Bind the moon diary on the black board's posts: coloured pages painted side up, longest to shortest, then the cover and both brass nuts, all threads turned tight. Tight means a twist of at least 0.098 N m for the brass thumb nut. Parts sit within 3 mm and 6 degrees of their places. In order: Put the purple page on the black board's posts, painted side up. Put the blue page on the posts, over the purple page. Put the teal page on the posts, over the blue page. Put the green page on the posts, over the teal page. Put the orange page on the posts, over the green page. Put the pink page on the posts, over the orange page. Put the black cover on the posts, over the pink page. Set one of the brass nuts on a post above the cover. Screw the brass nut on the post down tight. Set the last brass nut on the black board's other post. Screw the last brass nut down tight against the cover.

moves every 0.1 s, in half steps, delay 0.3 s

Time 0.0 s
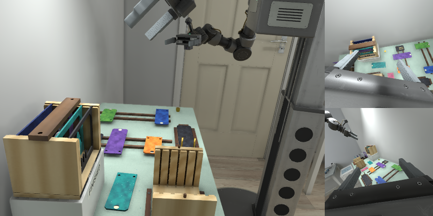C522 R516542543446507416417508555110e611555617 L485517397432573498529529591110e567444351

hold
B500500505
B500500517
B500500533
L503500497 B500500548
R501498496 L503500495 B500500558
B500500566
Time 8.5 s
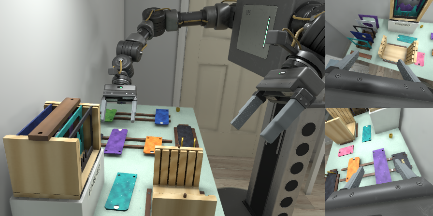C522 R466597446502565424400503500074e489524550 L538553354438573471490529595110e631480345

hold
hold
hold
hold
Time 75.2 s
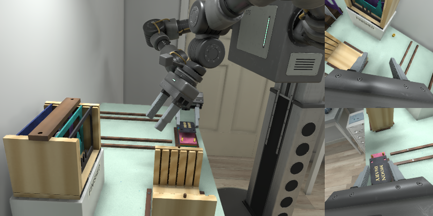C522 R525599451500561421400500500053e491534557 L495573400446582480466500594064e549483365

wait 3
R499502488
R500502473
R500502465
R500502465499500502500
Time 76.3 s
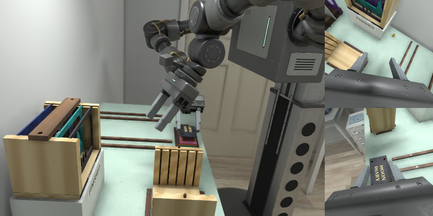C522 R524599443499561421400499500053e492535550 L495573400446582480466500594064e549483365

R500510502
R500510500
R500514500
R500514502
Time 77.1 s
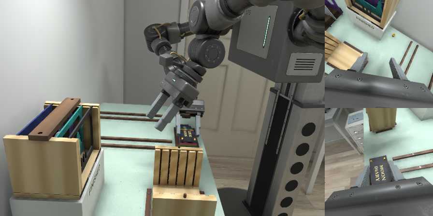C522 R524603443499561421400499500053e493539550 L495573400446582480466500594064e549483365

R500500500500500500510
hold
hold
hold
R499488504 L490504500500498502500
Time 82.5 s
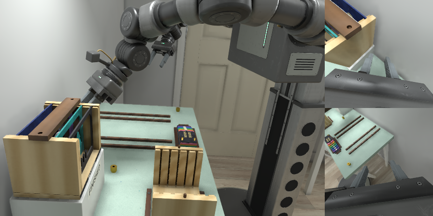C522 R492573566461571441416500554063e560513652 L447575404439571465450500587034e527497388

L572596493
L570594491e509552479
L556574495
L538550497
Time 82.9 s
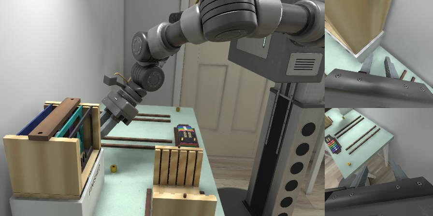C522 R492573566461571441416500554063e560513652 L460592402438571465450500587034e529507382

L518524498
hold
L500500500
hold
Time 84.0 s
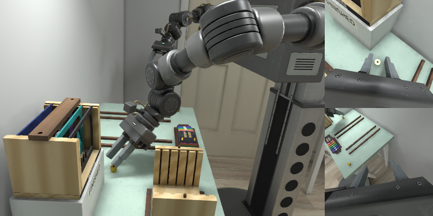C522 R492573566461571441416499554063e560513652 L468605401439571465450500587034e530515380

L500516500
hold
L502500500
L502498500500500500477
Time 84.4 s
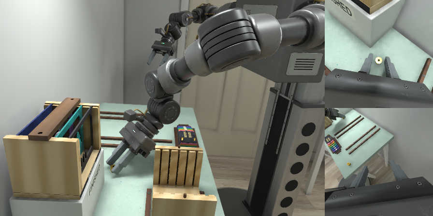C522 R492573566461571441416500554063e560513652 L468610401439571465450500587034e530518381

hold
L500500500
hold
hold
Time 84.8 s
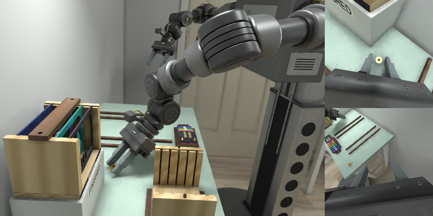C522 R492573566461571441416499554063e560513652 L468610401439571465450500587029e530518381

hold
L500500500500500500494
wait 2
L502480500
L507458502502504500500
L533444517502524500500
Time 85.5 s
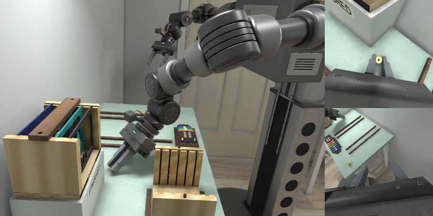C522 R492573566461571441416500554063e560513652 L468610401438570465450500587016e530518381

L566446533500546500500
L587462543500560500500e587482401
L596482547500566500500e609512389
L598490548502570500500e632538392
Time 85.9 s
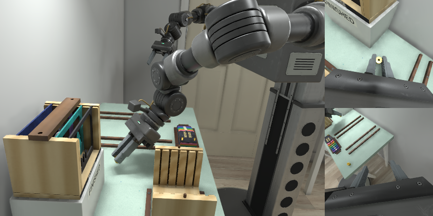C522 R491573566461570441416500554063e560513652 L475600405434571476465500594016e536510372

L599490550502570500500e637550403
L598488548502570501500e628538424
L599488550503572503500e608516445
R500500502 L599490552502572501500
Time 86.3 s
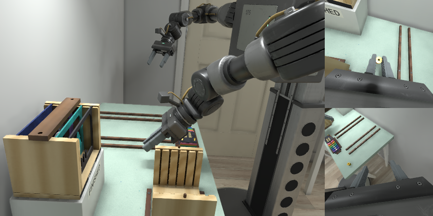C522 R492573565461571441416500554063e560513652 L495597415431572509513500599016e560516352

L597492551500570502500
L596494549500570500500
L591496544502566500500e544506487
L570500532502550500500e525506494
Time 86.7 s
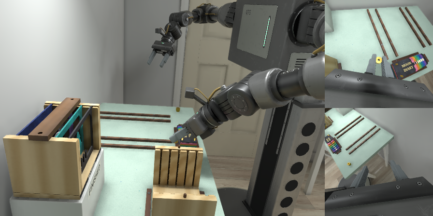C522 R492573566461570441416499554063e561513652 L516595426443571542559500580016e579518343

L546504522500532500500
L524504513500518498500
L512502505
L502500501500502500500
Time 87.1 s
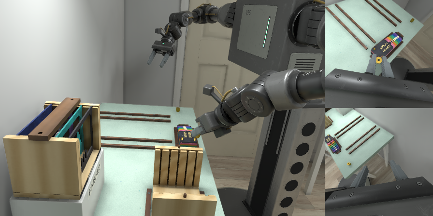C522 R492573566461571441416499554063e561513652 L531595433462570560584500554016e585518341

hold
hold
L500500500
hold
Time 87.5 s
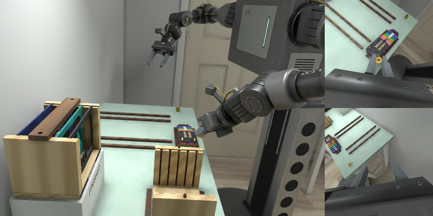C522 R492573566461571441416499554063e561513652 L532595434464571561586500551016e584518341

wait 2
L494504510
L488508519
L484510527
L486508526
L490506517
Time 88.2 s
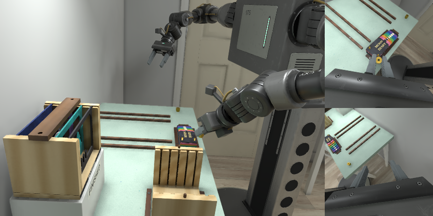C522 R492573566461571441416499554063e561513652 L532596435464571561586500551016e581519342

L496504507
L499510502
L500516500
L500518500
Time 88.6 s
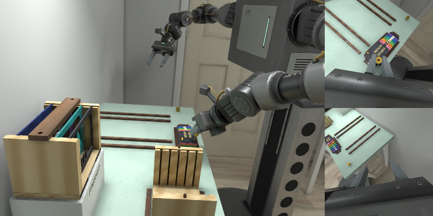C522 R492573566461571441416500554063e561513652 L529597439464571561586500551016e576521344

L500516500
L500510500
hold
hold
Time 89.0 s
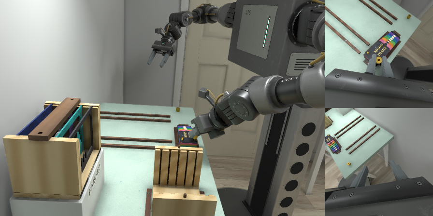C522 R492573566461571441416500554063e561513652 L529600440464571561586500551016e576523345

hold
L500500500
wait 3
L500500500500500500511
hold
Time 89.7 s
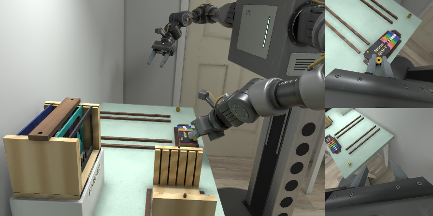C522 R492573566461571441416499554063e561513652 L529601440464571561586500551016e576523345

hold
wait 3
L500502500492500494500
L502504500471502482500
L504506501450502471500
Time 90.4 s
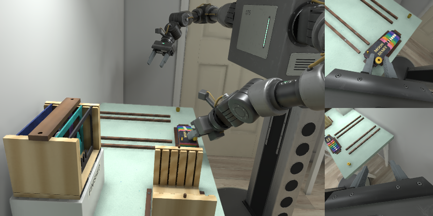C522 R492573566461571441416499554063e561513652 L529601440464571561586500551027e576523345

L503506497435500462500e317414619
L500504492428496458500e316428658
L498498490437472460500e350446662
L500496492451442467500
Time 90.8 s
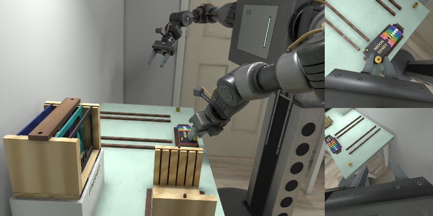C522 R492573565461571441416499554063e561513652 L530602439477587543587499550027e551512358

L503498495472418480500
L501500498489404490500
L500502498500400498500
L500502498500398500500e500498498
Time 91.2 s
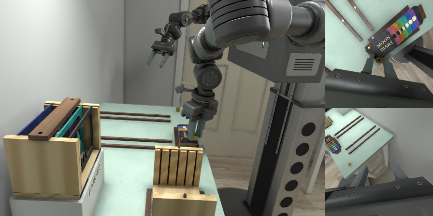C522 R492573566461570441416500554063e561513652 L530602438498600502569499573027e528504384

L502500500500398500500
L500498502500398500500
L500500502500396500500
L500500500500398500500e499498502
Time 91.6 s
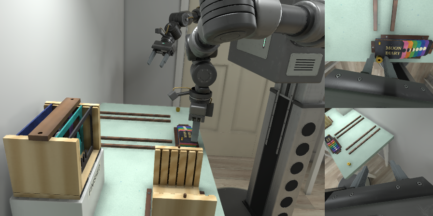C522 R492573565461571441416499554063e560513652 L530602438500600500502500600027e528504384

L501500498500398500500
L500500500500396500500
L500500500500396500500
L500500500500396500500
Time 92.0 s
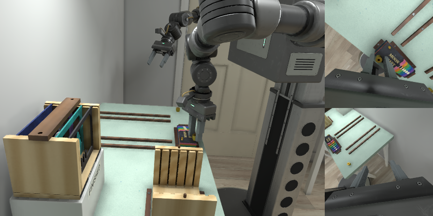C522 R492573566461571441416499554063e560513652 L530602438500600500434500575027e528504384

L500500500500396500500e499496502
L500500500500398500500
L500500500500398500500
L502500500500398500500
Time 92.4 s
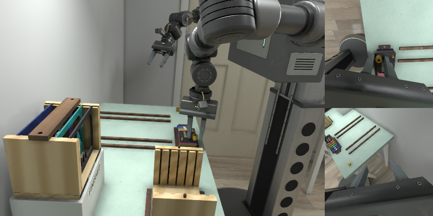C522 R492573566461571441416500554063e560513652 L530602438500600500400500508027e528505384

L500500500500398500500
L500500500500400500500e500500500
L500500500500414500500
L500500500500434500484
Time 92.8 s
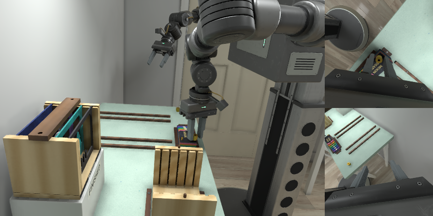C522 R492573566461571441416500554063e560513652 L530602438500600500422500438027e528506384

L500500500500462500500
hold
hold
hold
